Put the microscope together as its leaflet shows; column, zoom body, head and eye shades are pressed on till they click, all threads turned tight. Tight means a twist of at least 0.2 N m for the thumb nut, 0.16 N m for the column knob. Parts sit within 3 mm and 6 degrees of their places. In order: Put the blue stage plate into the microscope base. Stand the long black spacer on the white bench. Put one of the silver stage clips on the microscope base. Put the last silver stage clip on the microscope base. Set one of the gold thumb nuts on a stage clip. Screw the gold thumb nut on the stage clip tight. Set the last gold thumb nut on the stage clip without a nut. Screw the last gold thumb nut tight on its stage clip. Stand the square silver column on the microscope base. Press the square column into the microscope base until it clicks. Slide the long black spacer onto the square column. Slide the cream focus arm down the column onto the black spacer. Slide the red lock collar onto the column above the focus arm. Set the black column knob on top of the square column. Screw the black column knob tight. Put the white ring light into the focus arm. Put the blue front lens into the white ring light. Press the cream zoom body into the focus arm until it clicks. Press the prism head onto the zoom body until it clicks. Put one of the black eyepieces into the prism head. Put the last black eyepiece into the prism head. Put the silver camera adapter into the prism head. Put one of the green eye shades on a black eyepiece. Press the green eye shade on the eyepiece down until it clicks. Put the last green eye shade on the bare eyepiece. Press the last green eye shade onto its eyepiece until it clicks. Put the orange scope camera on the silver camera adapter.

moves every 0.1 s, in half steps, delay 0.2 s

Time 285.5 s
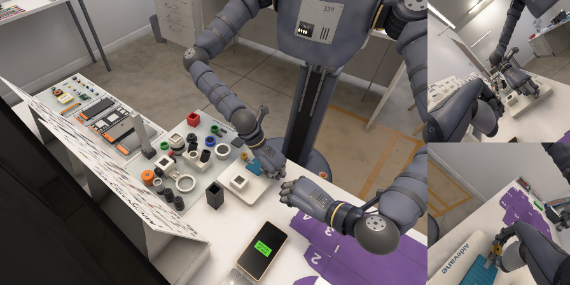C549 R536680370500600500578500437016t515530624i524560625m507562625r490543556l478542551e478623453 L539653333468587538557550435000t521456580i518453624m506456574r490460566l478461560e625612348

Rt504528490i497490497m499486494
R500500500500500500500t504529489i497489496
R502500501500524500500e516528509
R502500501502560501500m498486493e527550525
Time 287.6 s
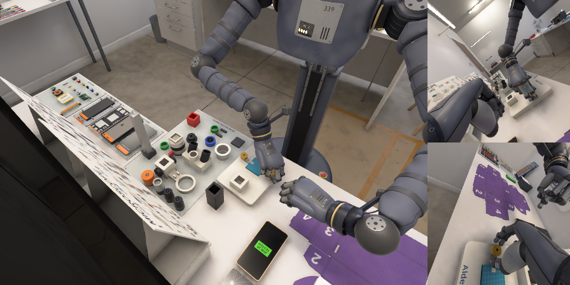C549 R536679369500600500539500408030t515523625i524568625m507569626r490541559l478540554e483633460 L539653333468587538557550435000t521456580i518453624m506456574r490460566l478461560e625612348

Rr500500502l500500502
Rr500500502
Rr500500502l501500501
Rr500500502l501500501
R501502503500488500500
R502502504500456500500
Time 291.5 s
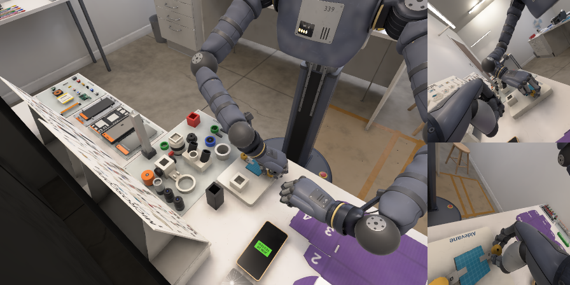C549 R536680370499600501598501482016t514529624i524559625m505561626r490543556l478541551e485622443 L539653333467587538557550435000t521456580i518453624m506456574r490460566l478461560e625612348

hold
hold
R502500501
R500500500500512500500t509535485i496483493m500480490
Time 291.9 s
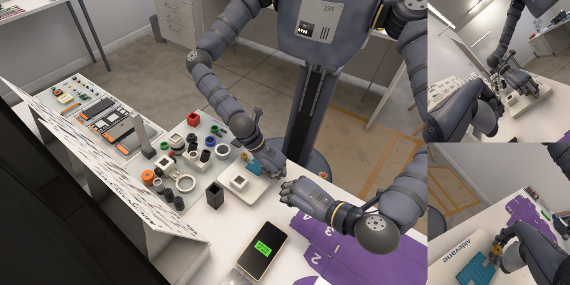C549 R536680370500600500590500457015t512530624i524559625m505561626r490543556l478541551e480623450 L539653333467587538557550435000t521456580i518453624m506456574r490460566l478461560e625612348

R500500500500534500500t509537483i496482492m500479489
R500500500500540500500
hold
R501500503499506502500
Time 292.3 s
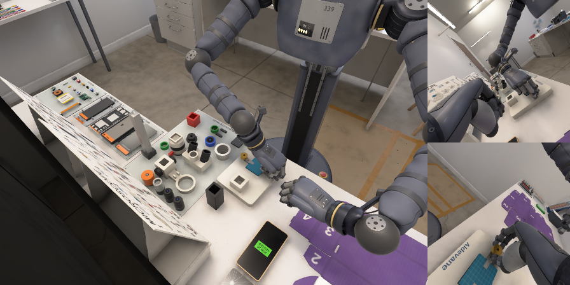C549 R536680370501600500583500444014t512530624i524559625m505560625r490543556l478541551e479623452 L539653333467587538557550435000t521456580i518453624m506456574r490460566l478461560e625612348

R501500503
hold
R501500503500514500500t511537482i496481491
R501502503502536501500
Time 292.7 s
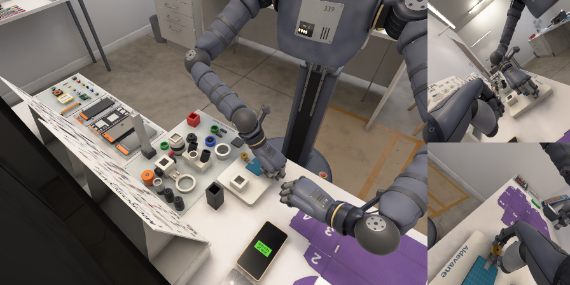C549 R536680369500600500579500439015t511530624i524559625m507560625r490543556l478541551e478624453 L539653333467587538557550435000t521456580i518453624m506456574r490460566l478461560e625612348

R499500502500540500500
hold
hold
hold
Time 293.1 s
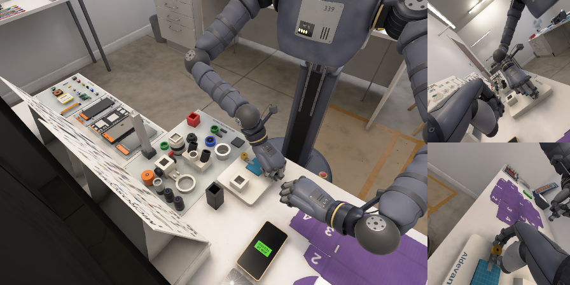C549 R536680369500600500565500424015t511530624i524559625m507560626r490543556l478541551e478625455 L539653333467587538557550435000t521456580i518453624m506456574r490460566l478461560e625612348

R501502503502524501500
R502502501502544501500t513537482
R499500502500536500500
R499500502
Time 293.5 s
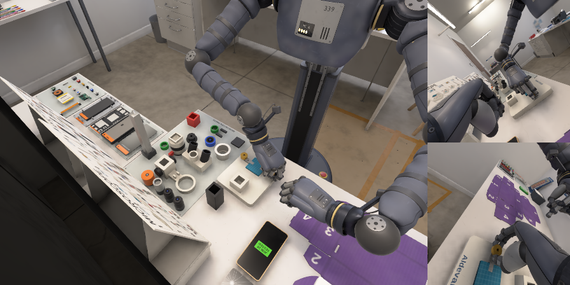C549 R536680369500600500557500418015t510530623i523559625m507561626r490543556l478541551e478626456 L539653333467587538557550435000t521456580i518453624m506456574r490460566l478461560e625612348

hold
hold
R499500502499512502500t515538482
R499500502499520502500
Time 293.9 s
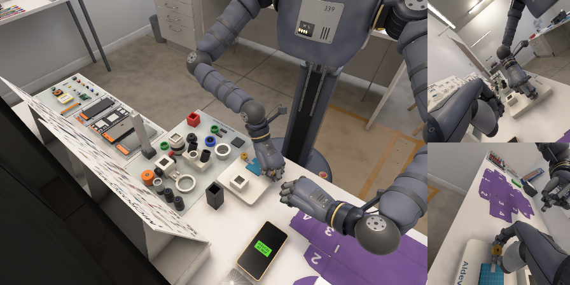C549 R536680369501600500548500412015t510530623i523559625m507561626r490543556l478541551e479628458 L539653333467587538557550435000t521456580i518453624m506456574r490460566l478461560e625612348

R499500502500516500500
hold
hold
Rt515538482i498479491
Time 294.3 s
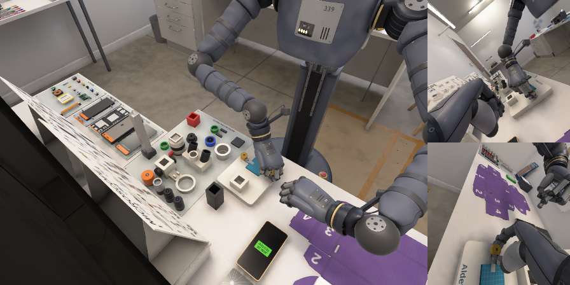C549 R535680369500600500539500408015t512530624i522560625m508559625r490543556l478541551e480630458 L539653333468587538557550435000t521456580i518453624m506456574r490460566l478461560e625612348

Rt512530488i499484494m498485493
Rt504511497i499494498m499495498
Rt499499500i498501500m500501500
Rt499498500i499502500m500502500
Rt500497500i499503500m500503500
Rt501496500i499504500m500504500
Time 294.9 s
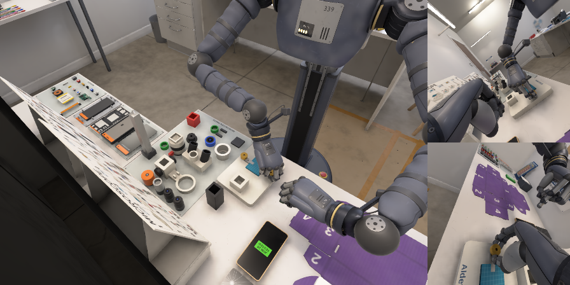C549 R535679369500600500539500408017t511529624i524562625m507560626r490543556l478541551e480630458 L539653333468587538557550435000t521456580i518453624m506456574r490460566l478461560e625612348

Rt502495500i499507500m500509499r500500503l500499501
Rt503497500i500504500m499508499r500499504l501498505
Rt503500501i501502500m499504500r500498507l500499504
Rr500499504l500499503
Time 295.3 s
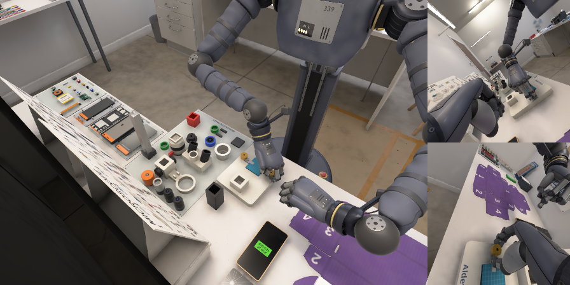C549 R536680369500600500539500408027t512524624i522567626m507566625r490543557l478541551e480630458 L539653333468587538557550435000t521456580i518453624m506456574r490460566l478461560e625612348

Rt501501500r500501503l500500502
Rm500499500r500500502
Rr500500502l501500502
hold
Rr500500502l501500502
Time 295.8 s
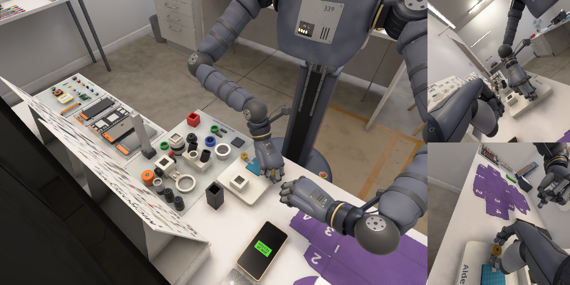C549 R536679369500600500539500408030t515524624i523569626m506569625r490541564l478540557e480630458 L539653333468587538557550435000t521456580i518453624m506456574r490460566l478461560e625612348

R502502501500494500500r500499501
R503502502500464500500r500499501
R502502504500432500500l500500501
R499500502500416500500e486448457
R499500502500414500500
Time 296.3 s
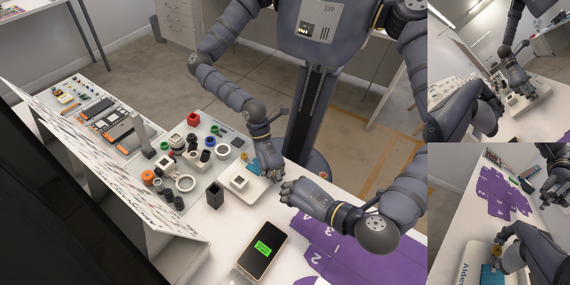C549 R536680369500600500548500413030t515524624i523569626m506569625r490541566l479540559e479628457 L539653333467587538557550435000t521456580i518453624m506456574r490460566l478461560e625612348

R501500503500410500500
R502500504500404500500
R503500502500398500500
R503500502501394498500
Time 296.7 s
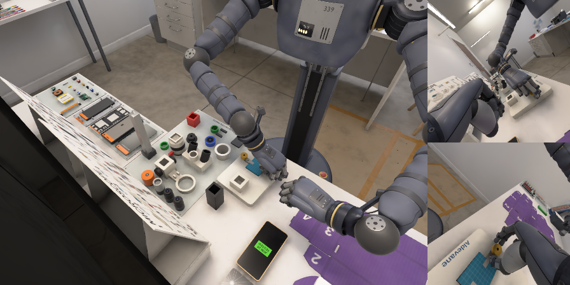C549 R536680370499600500590501457029t515525624i523569626m506569625r490540566l478539560e479620449 L539653333468587538557550435000t521456580i518453624m506456574r490460566l478461560e625612348

R502498504501406498500t500504500i500495500m500495500
R502500504500446500500e545480450
R501500503499482502500i500494500m500495500
R500500504t500499500i500494500m500495500
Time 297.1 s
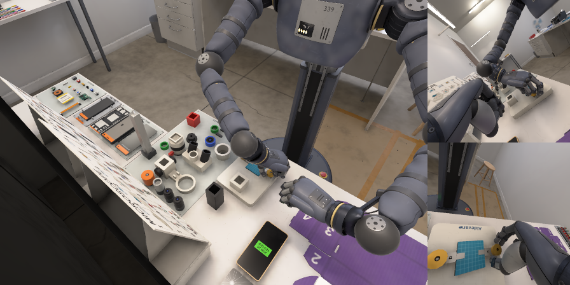C549 R536680370500600500596500528028t515525624i523568626m506568625r490540566l478539560e491617434 L539653333468587538557550435000t521456580i518453624m506456574r490460566l478461560e625612348

R500500504500500500500i500494500m500495500
Ri500499500m500495500
Rt501511498i499494498m500496498
Rt502526492i498487495m499489494r500500497l501500498
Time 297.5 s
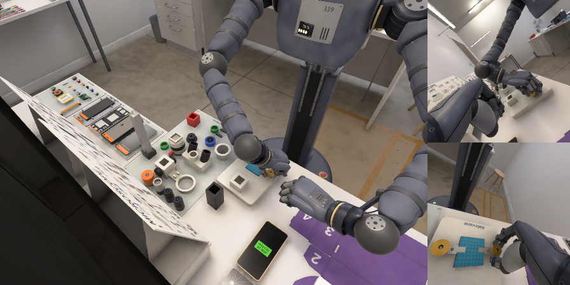C549 R536679370500600500593500536021t515525624i524562626m506562626r490540566l478539560e493616432 L539653333468587538557550435000t521456580i518453624m506456574r490460566l478461560e625612348

Rt503535486i497482492m499485491
Rt504532487r500500497l501500497
Rt505535485i497479491m499482491r500500497
Rt506537483i497478491m498481491l501500498
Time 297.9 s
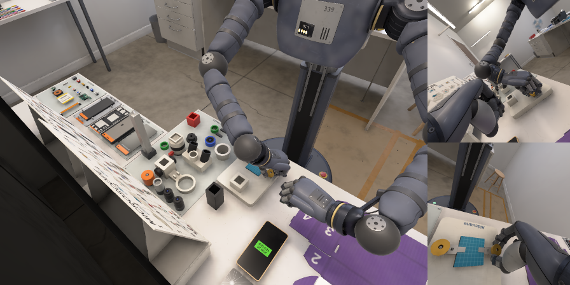C549 R536680370500600500593500536017t514529624i524560626m506560625r490540564l479540558e493616432 L539653333467587538557550435000t521456580i518453624m506456574r490460566l478461560e625612348

Rr500500497l500500498
Ri492481492l500500498
Rt508536483i491487494m502480490r500501497l500500498
R504500500500514500500
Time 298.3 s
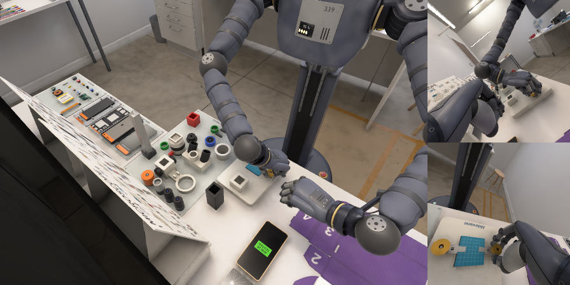C549 R535680370500600501593500536011t513531623i529554624m503560625r490540561l479540555e493616432 L539653333467587538557550435000t521456580i518453624m506456574r490460566l478461560e625612348

R503500499499554502500t510536483i494484492m503479488r500501498l500501498
R503500499497580501500
R501500498498558499500t513536483r500501498l500501498
hold
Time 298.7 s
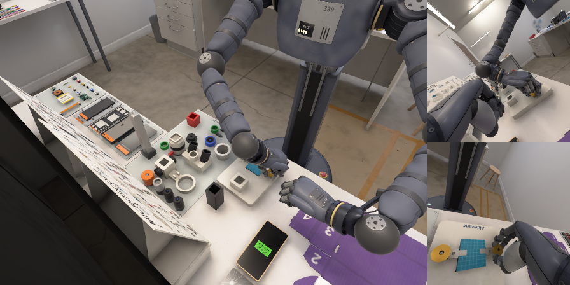C549 R535680370499600501598500521013t509531623i525556625m504562626r490541558l479540553e489617435 L539653333467587538557550435000t521456580i518453624m506456574r490460566l478461560e625612348

Rt508533484i497488494m498473485r500501499l500501499
hold
Rt505523491i498492497m499482492
Rt501506499i499498500m500496499
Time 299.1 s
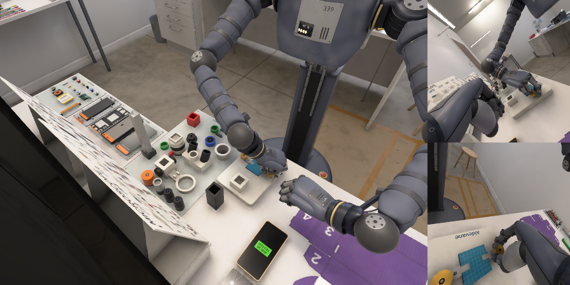C549 R535680371500600501600500497011t514533623i523553623m507564626r490542556l478541551e484619441 L539653333468587538557550435000t521456580i518453624m506456574r490460566l478461560e625612348

Rt500499500i500501500m500501500l500499500
Rt500498500i499502500m500502500
Rt500497499i500503499m500503499
Rt500495500i500507500m500504500r500499501l501500501
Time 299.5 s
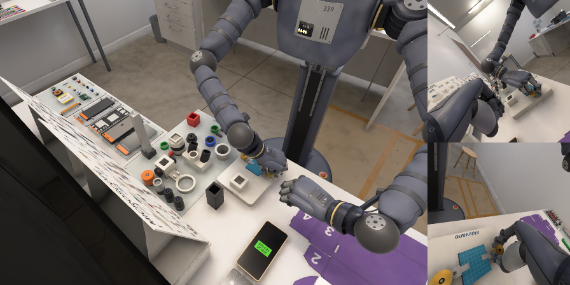C549 R535680371500600501600500497014t514531623i524554624m507566626r490542556l478541551e484619441 L539653333468587538557550435000t521456580i518453624m506456574r490460566l478461560e625612348

Rt501494501i500513501m500505499r500499504
Ri500516501m500503499l501499505
Ri498514501m500499499r500499507l500499504
Ri499504501
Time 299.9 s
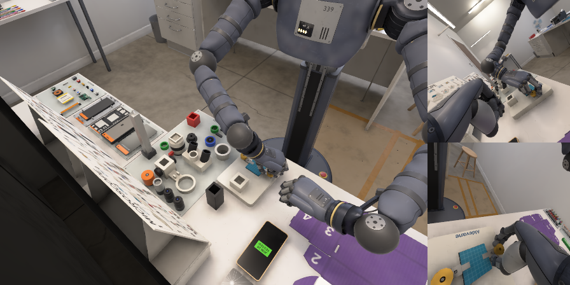C549 R535680371500600501600500496024t514527623i525561624m507571626r490541558l478541552e484619441 L539653333468587538557550435000t521456580i518453624m506456574r490460566l478461560e625612348

Ri500498501r500500504l500500502
Rm500499500r500500502
Rl500500502
hold
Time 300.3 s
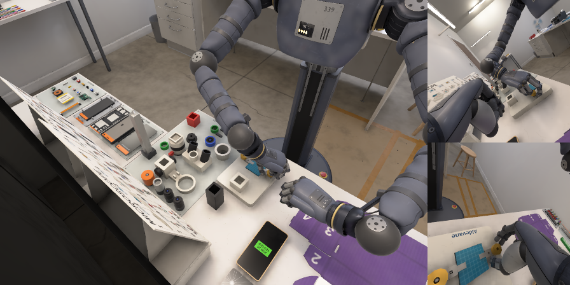C549 R535679370500600500600500496032t515524624i524571625m507570625r490540564l478540556e485619441 L539653333467587538557550435000t521456580i518453624m506456574r490460566l478461560e626612348

Rl500500502
Rt500504500i500495500m500496500r500500501l501499502
hold
Ri500494500m500495500
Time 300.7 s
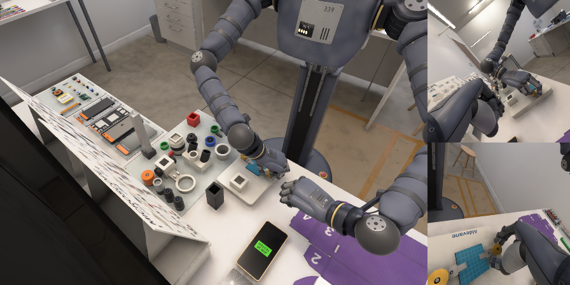C549 R535680370500600500600500496030t515524624i524569625m507570625r490540565l478540558e485619441 L539653333467587538557550435000t521456580i518453624m506456574r490460566l478461560e625612348

Rt500503500i500494500m500495500
Rt500503500i500494500m499500500
Ri499499500
Rt501508498i498494498m499495498r500500499l500500499
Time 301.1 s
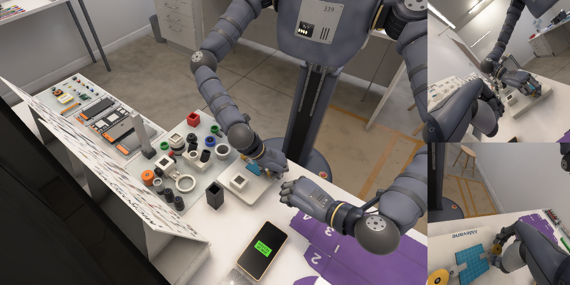C549 R535679370500600500600500496021t515528624i524563626m507565625r491540566l479539560e485619441 L539653333467587538557550435000t521456580i518453624m506456574r490460566l478461560e625612348

Rt502521493i497488496m500488496r500500497l500500498
Rt502522492i498486495m500487495l501500497
Rt503525491i498485495m500487495r500500497
Rt503527489i497484494m499486494r500500497l501501497
Rt503528489m499485494
Rt503529487i497483493m499485493r499500497l500500498
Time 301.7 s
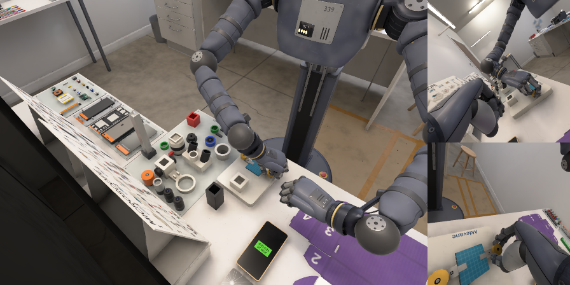C549 R535680370500600500600500496016t515531624i524561626m506564625r491540563l479539557e485619441 L539653333467587538557550435000t521456580i518453624m506456574r490460566l478461560e625612348

R502500501500514500500t504535483i497480491m500482491r499500497l500500498
R502502501499550502500l500500498e477500528
R502500501499576502500r500501497l500501498
R502500501498558499500i496482492m498481491l500501498
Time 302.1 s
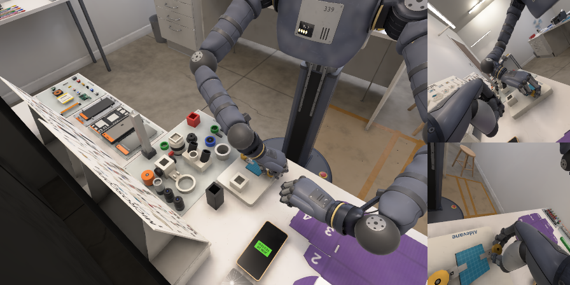C549 R535680370500600501600500492015t515531624i524560625m506563625r490540560l479539554e484619442 L539653333467587538557550435000t521456580i518453624m506456574r490460566l478461560e625612348

Rt510535483
hold
Rt514535483m497479490r500501499l500501499
R502500497499506502500
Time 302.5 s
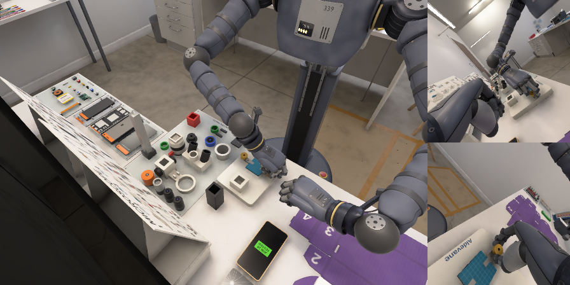C549 R536680370500600500590500457014t508532623i524558625m508564625r490541557l479541552e478620449 L539653333468587538557550435000t521456580i518453624m506456574r490460566l478461560e625612348

R502500497499526502500
R502500497500542500500t515535483m501482492r499502499
R502500497498532499500
Rt518535482m502482491
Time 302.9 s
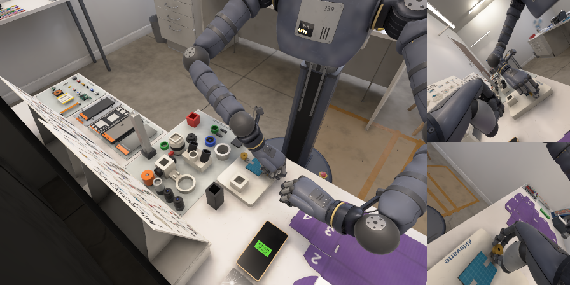C549 R536680370500600501587500451013t508532623i524558625m503563625r490541556l478542551e478620450 L539653333468587538557550435000t521456580i518453624m506456574r490460566l478461560e625612348

R500500496
hold
Rt515528489i497487495m499485493
Rt505510498i499496499m499495498
